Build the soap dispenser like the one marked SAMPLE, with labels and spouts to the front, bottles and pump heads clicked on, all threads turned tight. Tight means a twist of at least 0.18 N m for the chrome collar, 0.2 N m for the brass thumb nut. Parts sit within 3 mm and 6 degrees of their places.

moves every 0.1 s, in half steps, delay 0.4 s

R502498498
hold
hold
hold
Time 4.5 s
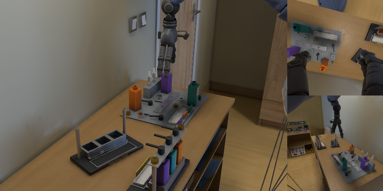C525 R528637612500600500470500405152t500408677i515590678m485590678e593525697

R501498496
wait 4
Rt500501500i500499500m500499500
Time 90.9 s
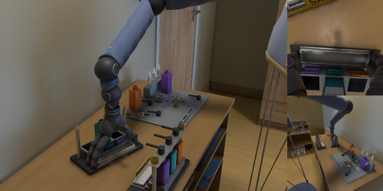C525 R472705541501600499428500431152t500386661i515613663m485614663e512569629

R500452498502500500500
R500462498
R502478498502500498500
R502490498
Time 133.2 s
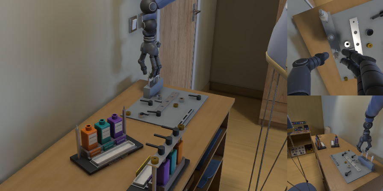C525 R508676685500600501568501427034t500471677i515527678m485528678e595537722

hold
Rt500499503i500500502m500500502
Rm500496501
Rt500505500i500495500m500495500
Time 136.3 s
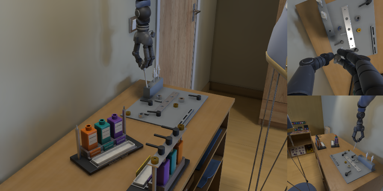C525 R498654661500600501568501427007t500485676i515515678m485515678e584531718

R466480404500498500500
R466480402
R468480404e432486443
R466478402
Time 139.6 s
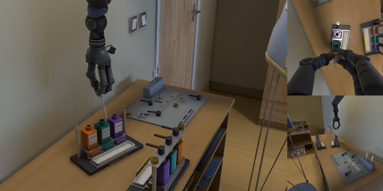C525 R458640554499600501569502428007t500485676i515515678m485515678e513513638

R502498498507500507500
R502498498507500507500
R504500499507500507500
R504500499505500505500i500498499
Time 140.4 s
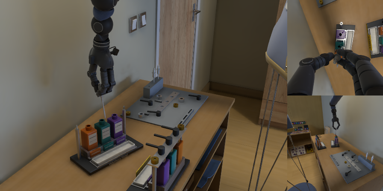C525 R459641554490599509569514429007t500485676i515514677m485515677e512511634

R502498498505500507500
hold
R503498496504500503500
hold
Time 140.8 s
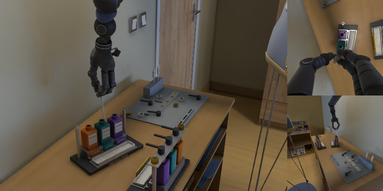C525 R458641554486598514568520429007t500485677i515515677m485515678e511511632

hold
hold
hold
hold
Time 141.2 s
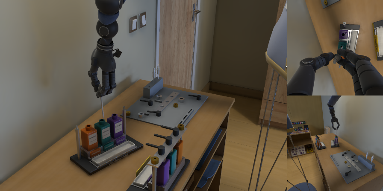C525 R458641554483597516567524430007t500485677i515514677m485515678e511510630

hold
R504498499500500502500
R505500497501500508500
R505502497503500509500
R503506496
R502508498
R502508498
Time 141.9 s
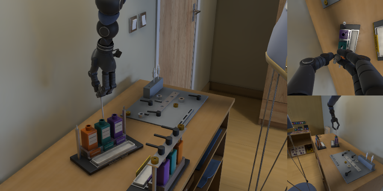C525 R458641554482597516567524430007t500485677i515514677m485515678e511510630

R502508498
R502508498
R502508498e497506493
R502508498
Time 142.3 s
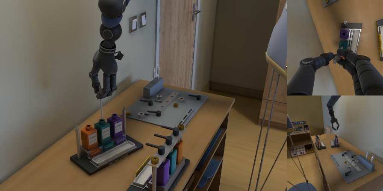C525 R459643554479596517566527430007t500485677i515514677m485515678e510511629

R502508498
R504508499
R502508498
R502508498
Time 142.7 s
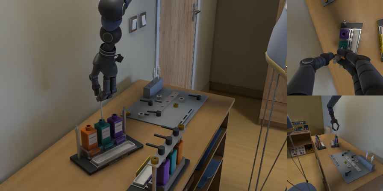C525 R458645554479596517566527430007t500485677i515514677m485515678e510512628

R502506498
hold
hold
hold
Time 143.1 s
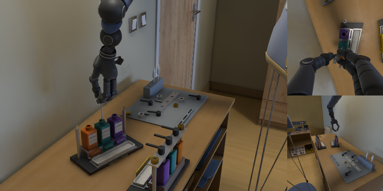C525 R458648554479596517566527430007t500485677i515514677m485515678e510513628

R505512497
R505526497500500502500
R503536496
R502540498
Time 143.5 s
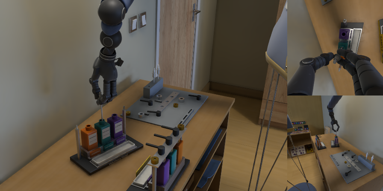C525 R458649554479596517566527430007t500485677i515514677m485515678e509514628

R502542498
R502540498e494526487
R502532498e495524491
R505524497e497524495
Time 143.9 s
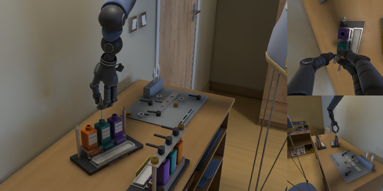C525 R459656554478596517566528430007t500485677i515514677m485515678e509518627

R504512499
hold
hold
hold
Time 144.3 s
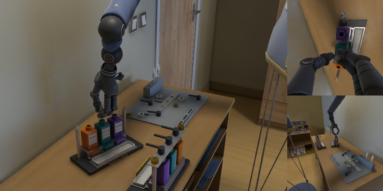C525 R459664554478596518566528430007t500485677i515514677m485515678e508524625

hold
hold
R502498498
R502502498
R502506498
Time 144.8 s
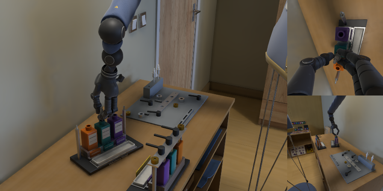C525 R459665554478596517566528430007t500485677i515514677m485515678e507525625

R502508498
R500506498
R502506498
R502506498
R502504498
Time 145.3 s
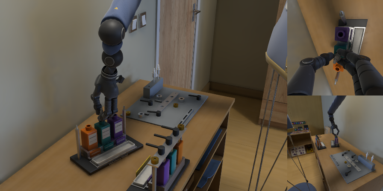C525 R459667554478596517566528430007t500485677i515514677m485515678e507526625

R502496498t500504498i500498500m500497499
hold
hold
hold
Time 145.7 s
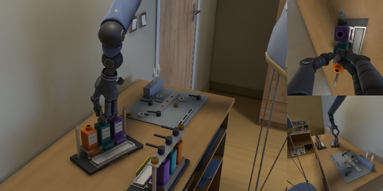C525 R459669554478596517566528430007t500485677i515514677m485514678e507527625

hold
hold
Rt500503499m500498499
Rt500501500i500499500m500499500
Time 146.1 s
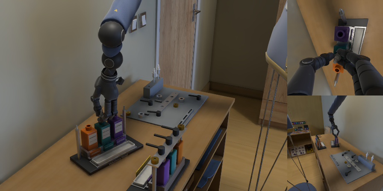C525 R459668554478596517566528430006t500485676i515514678m485514678e507527625

Rt500499500i500501500m500501500
Rt500498500i500502500m500502500
Rt500497500i500504500m500504500
Rt500496500i500505500m500505500
Rt500491500i500511500m500510500
Ri500512501m500511500
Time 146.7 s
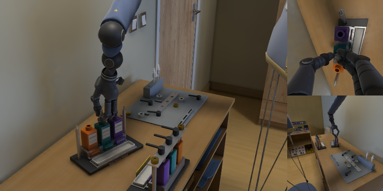C525 R459668554478596517566528430008t500484677i515514678m485515678e507527625

Ri500512501m500510501
Ri500506501m500506501
Ri500499500m500499500
Rm500497500
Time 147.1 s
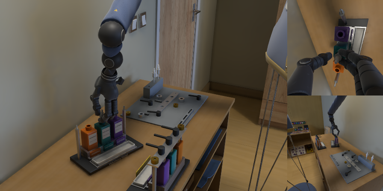C525 R459668554478596517566528430020t500478676i515520677m485520677e507527625

Ri500497500
hold
hold
R502474498t500496500i500503500m500503500
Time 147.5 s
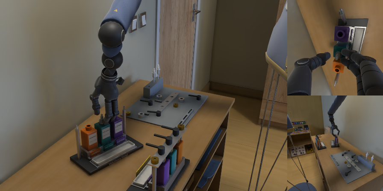C525 R459669554478596517566528430030t500474676i515527678m485527678e507527625

R504450503
R513436518500500498500
R527436538499498496500
R539456564497498493500e530472581
R548482584495500493500e537484592
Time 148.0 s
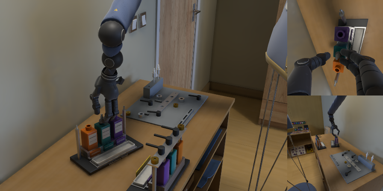C525 R459667554478596517566528430029t500474676i515525678m485525678e507526625

R551496593495500493500
R553498593495498491500
R553502591497498491500
R555506593497500493500e555506593
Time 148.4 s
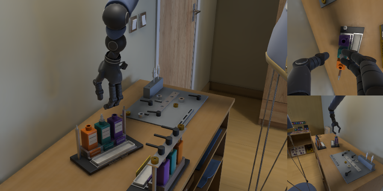C525 R464655563480597516567525431035t500470676i515528678m485528678e512518638

R553512591495500493500e559510592
R551518589495498493500e565522595
R552530587495498493500e570554597
R548540582495498493500e568560587
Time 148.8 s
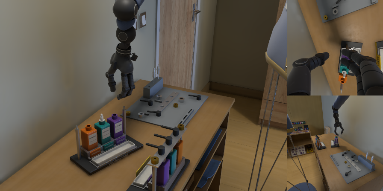C525 R475655584485598512569519430035t500470676i515528678m485528678e523517660

R545554580497498491500
R538564568497498493500
R532578555495500493500
R528588545495500493500
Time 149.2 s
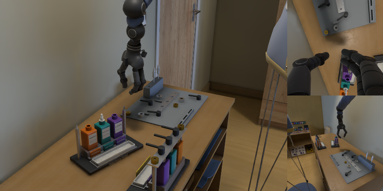C525 R486660604489599508571513431035t500470676i515528678m485528678e537522682

R520594529495498495500e509548507
R513594520497498495500e497550495
R507572509496498497500e504556501
R504548501e511554506
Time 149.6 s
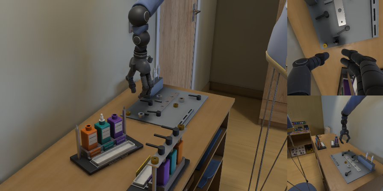C525 R495675620495600504572507431035t500470676i515528678m485528678e548532694

R504524499e508534503
R502506498500500500500e502514500
hold
hold
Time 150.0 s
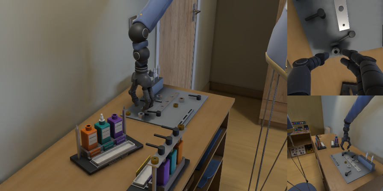C525 R498695625500600501573501432035t500470676i515528678m485528678e549543694

hold
R502510498
R502522498500502500500
R502522498
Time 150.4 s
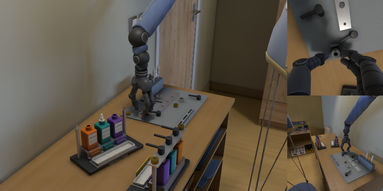C525 R498698625500600501573501432035t500470676i515528678m485528678e550548694

R500518498
R500508498500500502500
R502500498
hold
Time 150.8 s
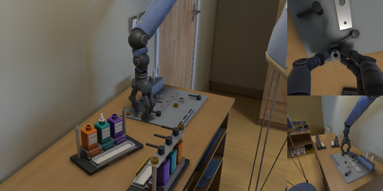C525 R498702625500600501573501431035t500470676i515528678m485528678e549549694

hold
Rt500504500i500496500m500496500
Rt500505500m500495500
Ri500496500m500495500
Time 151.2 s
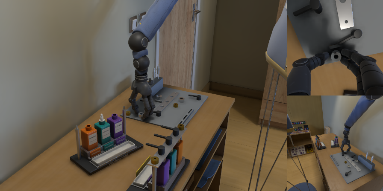C525 R498704625499600501573501431035t500470676i515528678m485528678e549551693

Rt500505500i500496500m500495500
Rt500505500i500496500m500495500
Rt500499500i500496500m500500499
Rt500499500i500495501
Rt500504499i500499500m500496499
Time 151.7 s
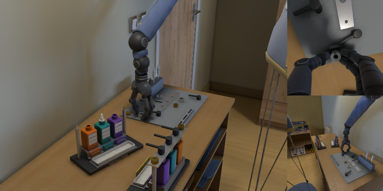C525 R498704625499600501573501431027t500475676i515525678m485524678e549551693

Rt500510497i500497499m500493499
Ri500498498
Rt500509497i500496498m500493498
Ri500495498m500492498
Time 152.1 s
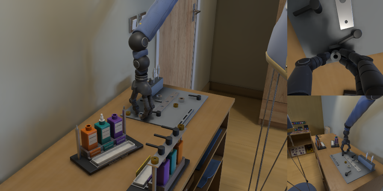C525 R498704625499600501573501431025t500475677i515521678m485523678e549551693

hold
Rt500509497
Ri500494498
R502494498500498500500
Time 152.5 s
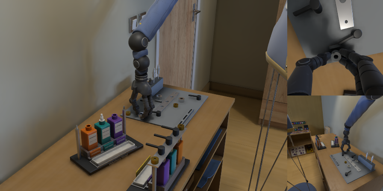C525 R498704625499600501573501431022t500477676i515521678m485522678e549551693

R502478498500490500500m500491497
R501456496502480500500t500510497
R496434489502458500500e497456504
R494420483500438500500e494446499
R486418470500430500500t500511497i500493498m500490497
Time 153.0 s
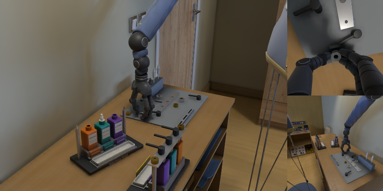C525 R498704625499600500573501432022t500477676i515521678m485522678e549551694

R482422459502426498500t500511496i500492497
R475432448502426498500m500489496
R469440437502428498500e468492471
R466450432500426498500e460494458
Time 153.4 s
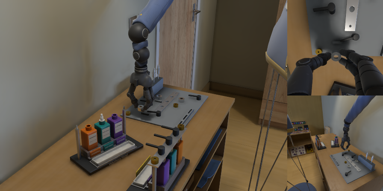C525 R497691623499600500590502457021t500478676i515521678m485522678e549542695

R466460428500426498500
R463466424500428500500
R461470421500428500500
R461474423502428500500e446474427
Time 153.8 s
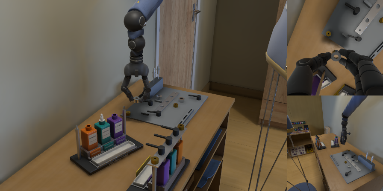C525 R491676612499600501599501513021t500478677i515521677m485522678e543535689

R461476421500426500500e450472428
R461476421500426500500e454476428
R463478424500428500500e457478425
R461476421500426500500
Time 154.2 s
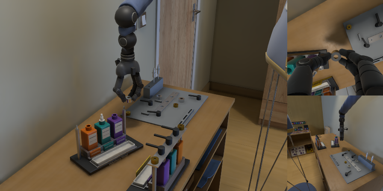C525 R482669596499600501577500564021t500478677i515521677m485522678e532530676

R461476421500426500500
R462476419500426500500
R461478421500428502500
R463486424500428502500e469478410
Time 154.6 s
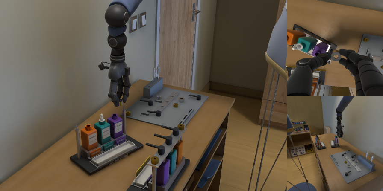C525 R473664579500600501531499595021t500478677i515521677m485522678e521523659

R468500432500434500500e472488415
R482518457500458500500
R496530487500484500500
R502520500
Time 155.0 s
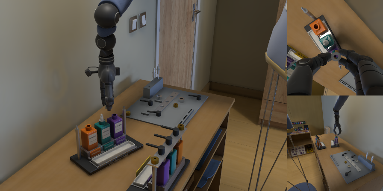C525 R464660562499600501475499597021t500478677i515521677m485522678e513518641

R504508503
hold
hold
hold
